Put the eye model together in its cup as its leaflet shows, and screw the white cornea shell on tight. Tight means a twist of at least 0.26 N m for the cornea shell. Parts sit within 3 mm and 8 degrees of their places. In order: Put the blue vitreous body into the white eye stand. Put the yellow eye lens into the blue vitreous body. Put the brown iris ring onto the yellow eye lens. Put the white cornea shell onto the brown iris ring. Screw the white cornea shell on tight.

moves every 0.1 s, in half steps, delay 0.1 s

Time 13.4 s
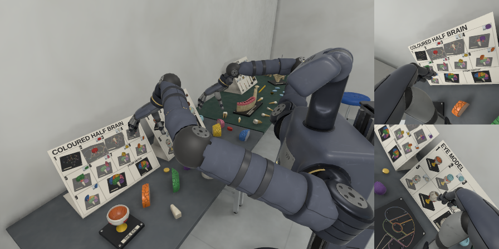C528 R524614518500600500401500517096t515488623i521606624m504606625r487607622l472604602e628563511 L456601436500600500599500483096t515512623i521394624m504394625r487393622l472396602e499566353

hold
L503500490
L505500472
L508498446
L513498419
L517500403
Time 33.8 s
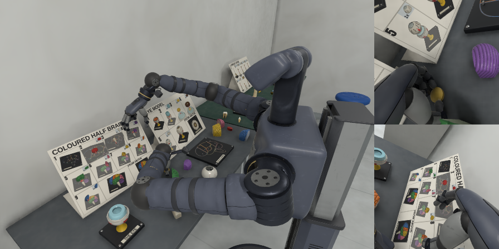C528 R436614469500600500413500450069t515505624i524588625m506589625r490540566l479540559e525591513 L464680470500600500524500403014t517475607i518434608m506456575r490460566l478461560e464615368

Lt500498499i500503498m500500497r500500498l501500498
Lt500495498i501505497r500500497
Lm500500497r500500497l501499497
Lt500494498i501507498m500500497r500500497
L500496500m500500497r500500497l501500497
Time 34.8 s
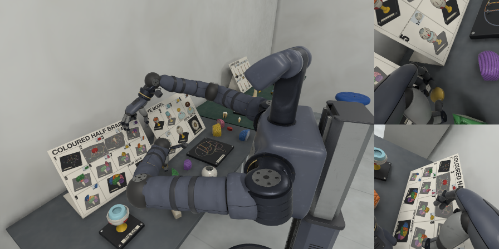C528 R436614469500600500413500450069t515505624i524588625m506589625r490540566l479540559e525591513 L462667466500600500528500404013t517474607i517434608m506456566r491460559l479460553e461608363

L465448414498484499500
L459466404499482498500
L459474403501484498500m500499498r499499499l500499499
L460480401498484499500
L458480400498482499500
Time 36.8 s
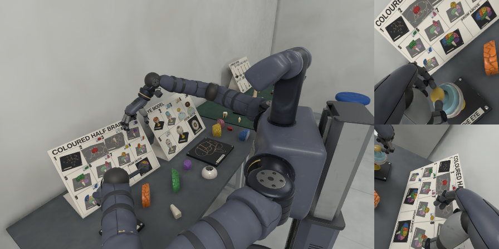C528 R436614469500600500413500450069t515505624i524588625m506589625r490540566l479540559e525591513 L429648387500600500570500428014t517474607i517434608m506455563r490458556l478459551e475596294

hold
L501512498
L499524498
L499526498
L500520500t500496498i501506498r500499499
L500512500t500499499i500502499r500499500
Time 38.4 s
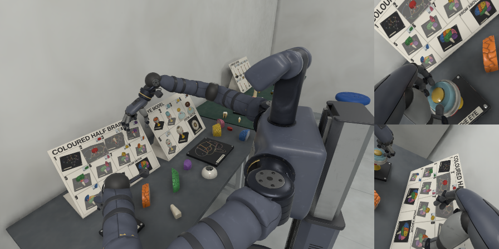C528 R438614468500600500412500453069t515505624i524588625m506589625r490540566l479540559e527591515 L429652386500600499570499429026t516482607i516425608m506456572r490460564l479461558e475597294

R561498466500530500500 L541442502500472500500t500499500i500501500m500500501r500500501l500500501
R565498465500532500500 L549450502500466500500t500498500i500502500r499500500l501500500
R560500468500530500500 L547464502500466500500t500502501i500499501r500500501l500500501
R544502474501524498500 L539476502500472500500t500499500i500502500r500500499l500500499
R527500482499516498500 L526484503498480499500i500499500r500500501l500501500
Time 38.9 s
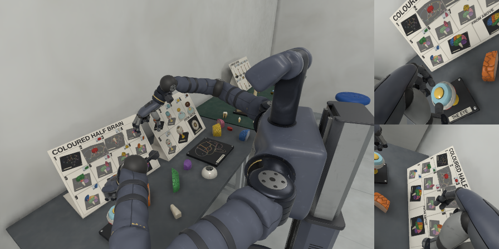C528 R453614459499600500403499478069t515505624i524588625m506589625r490540566l479540559e533587519 L440639387500600500587501450021t516479607i517429607m506456574r490460566l479461560e475593294

R513498491 L514494502498488499500l500501500
Lr500500501l500500501e498492501
Lt500501500
L500500500
hold
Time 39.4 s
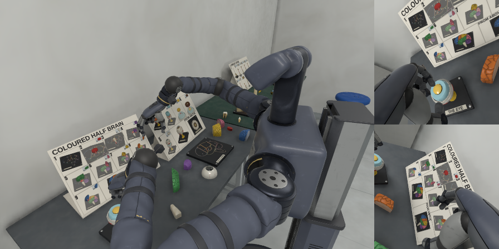C528 R456614458500600500402500482069t515505624i524588625m506589625r490540566l479540559e534586519 L443638387500600500590500457021t516478606i517428607m506456574r490460566l478461560e474591295

B500500496
B500500490
B500500483
B500500477
R501500502 B500500471
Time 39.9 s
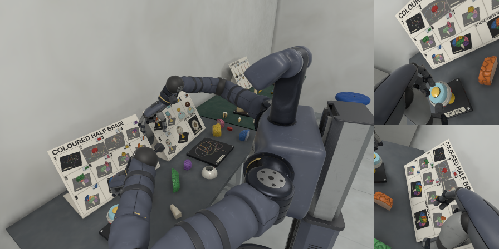C528 R458614462500600500401500486069t515505624i524588625m506589625r490540566l479540559e539586521 L443638392500600500589500454022t516479606i517428607m506456574r490460566l478461560e470591300

B500500466
B500500460
L501500502 B500500455
R501500502 L501498502500502500500 B499500449
B499500445
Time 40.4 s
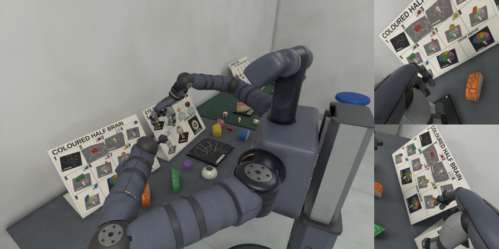C528 R470614478500600500400500500069t515505624i524588625m506589625r490540566l479540559e560586525 L444638411500600500581500441022t516479606i517428607m506456574r490460566l478461560e457591318

B500500439
B500500435
L499502502 B499500432
R502500501 B499500429
B499500425
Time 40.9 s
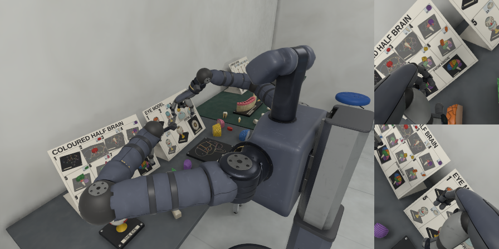C528 R493614502500600500403500524069t515505624i524588625m506589625r490540566l479540559e593586525 L452638442500600500564500423022t516479606i517428607m506456574r490460566l478461560e443591349

L502498501 B499500422
B499500419
B500500417
B500500416
B499500415
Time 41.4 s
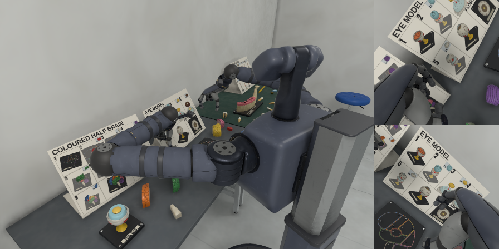C528 R530614521500600500415500552069t515505624i524588625m506589625r490540566l479540559e633586514 L473638477500600500538500407022t516479606i517428607m506456574r490460566l478461560e436591392

B499500414
B499499413
B499499414
B499499415
B499499416
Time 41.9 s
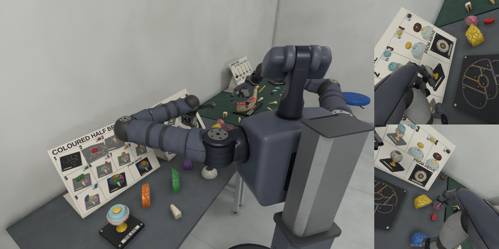C528 R574614529500600500435500576069t515505624i524588625m506589625r490540566l479540559e669586489 L506638506500600500507500400022t516479606i517428607m506456574r490460566l478461560e443591436

B499499417
B499499419
B499499422
B499499426
B500499429
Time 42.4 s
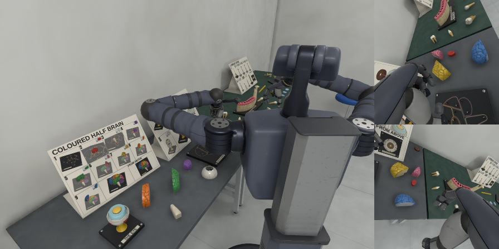C528 R615614524500600500461500592069t515505624i524588625m506589625r490540566l479540559e693586458 L543638521500600500476500403022t516479606i517428607m506456574r490460566l478461560e462591474

B500499432
B499499437
B499499441
B499499445
L498500499 B499499450
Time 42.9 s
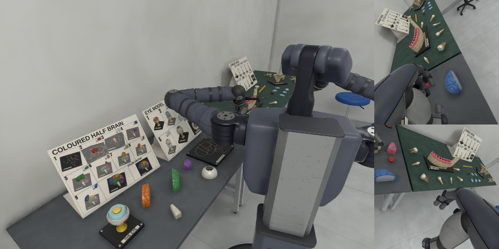C528 R646614510500600500485500599069t515505624i524588625m506589625r490540566l479540559e706586429 L575638526500600500454500411022t516479606i517428607m506456574r490460566l478461560e485591498

B499499456
L498500499 B499499461
R498500501 B499499467
B499499473
B499499479
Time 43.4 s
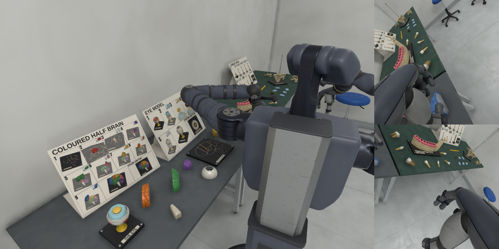C528 R662614499500600500500500600069t515505624i524588625m506589625r490540566l479540559e709586410 L595638524500600500441500419022t516479606i517428607m506456574r490460566l478461560e500591510

B500499485
R498500501 L496500501 B500499491
L498500501 B501499497
B507499500
B519499501
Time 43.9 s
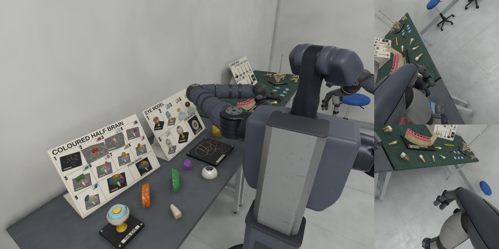C528 R667614496500600500504500600069t515505624i524588625m506589625r490540566l479540559e710586406 L600638524500600500437500422022t516479606i517428607m506456574r490460566l478461560e505591513

B532499505
B543500511
B552500512
R499500504 B558501511
B562501510
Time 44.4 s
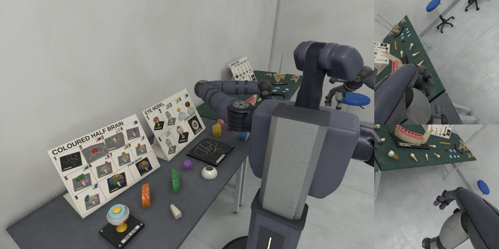C528 R680614512500600500506500600069t515505624i524588625m506589625r490540566l479540559e724586425 L614638541500600500436500423022t516479606i517428607m506456574r490460566l478461560e519591534

B564501508
B564502507
B560502507
B554502504
B546502502
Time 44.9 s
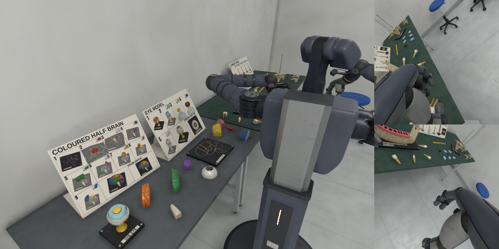C528 R697614542499600500504500600069t515505624i524588625m506589625r490540566l479540559e741586454 L631638570500600500437500422022t516479606i517428607m506456574r490460566l478461560e535591561

B536502502
B525502500
B512502498
hold
hold
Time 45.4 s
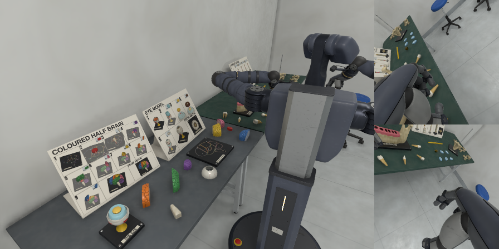C528 R704615555499600499504501600069t515505624i524588625m506589625r490540566l479540559e747586465 L638638583500600500438500422022t516479606i517428607m506456574r490460566l478461560e541591570

hold
L502500501500498500500
L501502502
hold
hold
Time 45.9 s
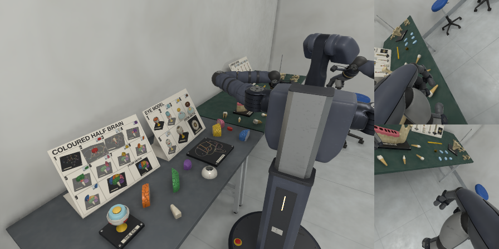C528 R704614554500600500504500600069t515505624i524588625m506589625r490540566l479540559e747586464 L638638582500600500438500421022t516479606i517428607m506456574r490460566l478461560e541591570

hold
hold
L484504506500492500500t500502500i499498500 B500500500
L462508513500480500500t499508504i498491504
L428514522500464500500t499508504
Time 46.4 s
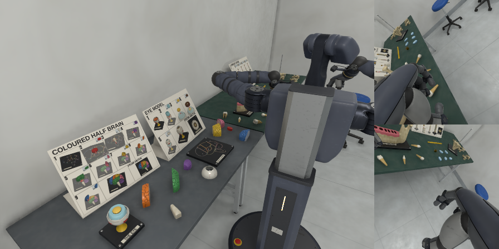C528 R704614554500600500504500600069t515505624i524588625m506589625r490540566l479540559e747586464 L635638582500600500442500419023t516480606i516427608m506456574r490460566l478461560e539592569

L401520530500450500500i499494503
L385526536500442500500
L378526538500438500500
L376526540500436500500
L376526540499436502500
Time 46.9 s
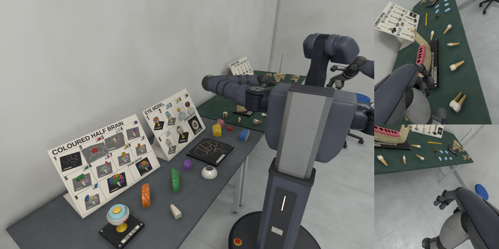C528 R704614554500600500504500600069t515505624i524588625m506589625r490540566l479540559e747586464 L607644591501600500488500401034t515487610i515419611m506456574r490460566l478461560e521595557

L376528540499436502500
L375528542499436502500
L376528540499436502500
L376526540501436502500
L376526540501436502500
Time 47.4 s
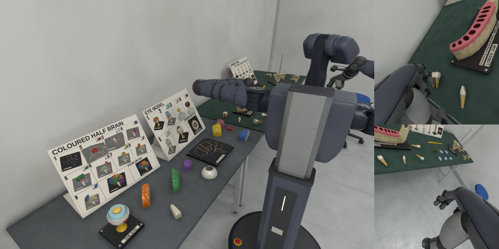C528 R704614554500600500504500600069t515505624i524588625m506589625r490540566l479540559e747586464 L573652602500600500546500411034t515487610i515419611m506456574r490460566l478461560e510596546

L376526540500436500500
L376526540500436500500
L376526540500436500500
L376526540499438502500
L376526540501438502500
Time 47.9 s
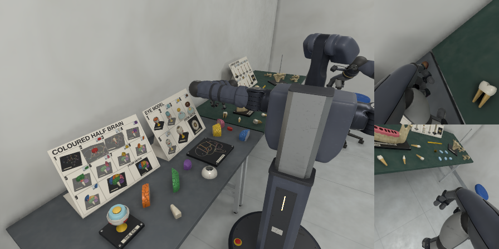C528 R704614554500600500504500600069t515505624i524588625m506589625r490540566l479540559e747586464 L539659612501600500588499453034t515487610i515419611m506456574r490460566l478461560e507596542

L378526540501436502500
L380526541500436500500
L385528538500440500500
L396530535502446501500e536508545
L426528524501462502500e534506542
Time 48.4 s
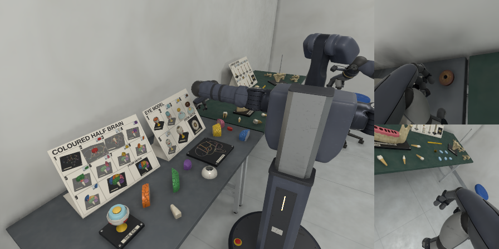C528 R704614554500600500504500600069t515505624i524588625m506589625r490540566l479540559e747586464 L506667622501600500600499510034t515487610i515419611m506456574r490460566l478461560e513598550

L459522516501480502500
L485512509501492502500
L498504501
L500500500500500500500
hold
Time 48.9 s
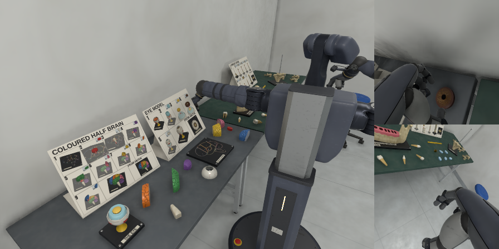C528 R704614554500600500504500600069t515505624i524588625m506589625r490540566l479540559e747586464 L498671625500600500597500524034t515487610i515419611m506456574r490460566l478461560e517599554

L502500501
hold
hold
L499510498
L497524497
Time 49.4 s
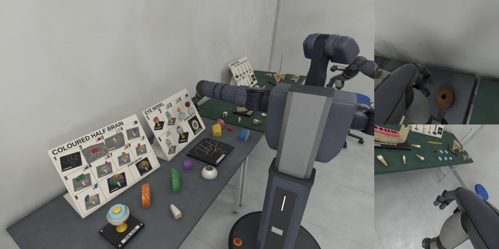C528 R704614554500600500504500600069t515505624i524588625m506589625r490540566l479540559e747586464 L498671625500600500597500524034t515487610i515419611m506456574r490460566l478461560e517599554

L497534497
L498538499
L500530500
L500520500t501496496i501504496
L501514498t501495496i501505496
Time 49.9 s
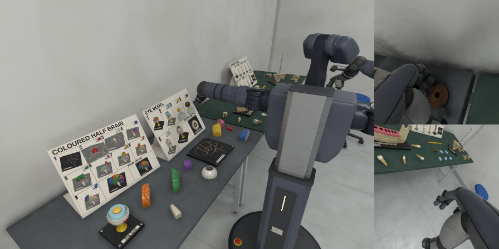C528 R704614554500600500504500600069t515505624i524588625m506589625r490540566l479540559e747586464 L497679625500600500597500524034t515487610i515419611m506456574r490460566l478461560e519602556

L502512499
L502508501t500495499i500504499
Lt500499500i500501500
L500506500t500497500i500504500m500500498r500500498l500500498
Lt500497499m500500497r500500497l501500497
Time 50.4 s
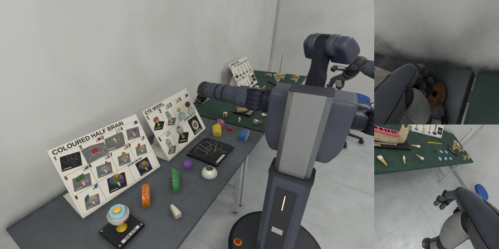C528 R704614553500600500504500600069t515505624i524588625m506589625r490540566l479540559e747586464 L497681625500600500597500524027t516482606i516424607m506456574r490460566l478461560e520602556

Lt500496499m500500497
Li500504500m500500497r500500497l501499497
Lm500500497r500500497
hold
L500502500m500500497r500500497l500500498
L500488500
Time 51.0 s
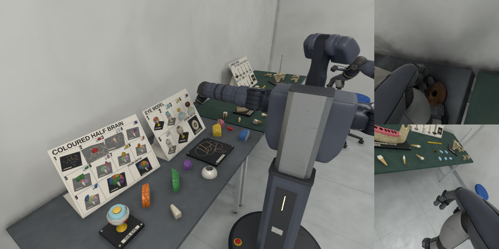C528 R704614553500600500504500600069t515505624i524588625m506589625r490540566l479540559e747586464 L497681625499600500597500524026t516481606i516424607m506456569r490460561l479460555e520602556

L500466500m500500497r500499497l500500498
L502434501
L503408497
L514398487m500499499r499499499l500499499
L526402478
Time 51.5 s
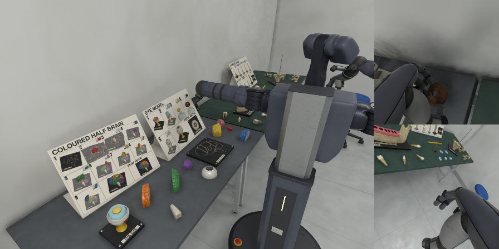C528 R704614554500600500504500600069t515505624i524588625m506589625r490540566l479540559e747586464 L498665624500600500597500524026t516481606i516424608m506456565r490459558l479460553e514597551

L547422463
L565442449
L576466439
L576482437
L554494452
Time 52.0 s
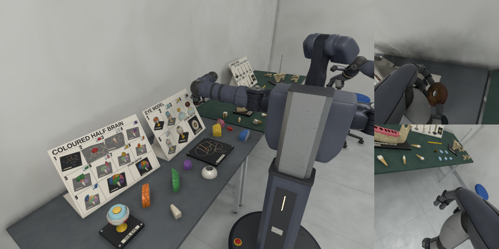C528 R704614553500600500504500600069t515505624i524588625m506589625r490540566l479540559e747586464 L514649612499600501597500524026t516481606i516424608m506455565r490458558l478459552e508595543

L531496469
L518498478
L516498479
L516498479
L518496480
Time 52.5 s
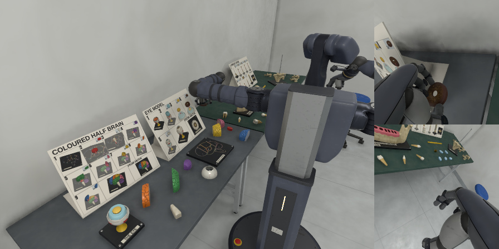C528 R704614554500600500504500600069t515505624i524588625m506589625r490540566l479540559e747586464 L521648604500600500597500524026t516481606i516424608m506455565r490458558l478459552e506595541

L516496479e496494493
L516496479e496494493
L519492468
L525484451
Re498500499 L528480439i501505498r500499500e490448477
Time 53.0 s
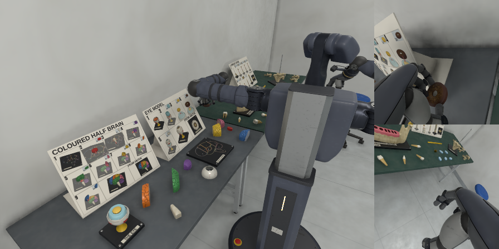C528 R704614554500600500504500600069t515505624i524588625m506589625r490540566l479540559e747586464 L526647597500600501597500524026t516481606i516424608m506455565r490458558l478459552e504592538

L529472423e486434465
L530460402e485416453
L520462414e489422454
L509474442e498440467
L503488472e499464479
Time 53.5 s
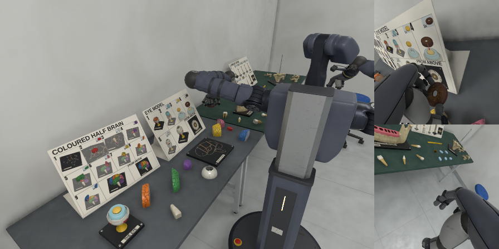C528 R704614553500600500504500600069t515505624i524588625m506589625r490540566l479540559e747586464 L532639578499600501597500524026t516481606i516424607m506455565r490458558l478459552e502575528

L500498492
hold
hold
hold
B497500504
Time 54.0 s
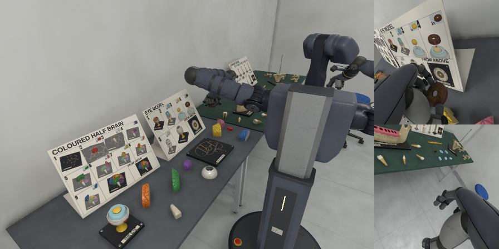C528 R704614554500600500504500600069t515505624i524588625m506589625r490540566l479540559e747586464 L532638576500600500597500524026t516481606i516424607m506455565r490458558l478459552e502573527

B489500513
B480500525
L493498494 B470499537
R493494496 B462498548
L495498495 B454497557
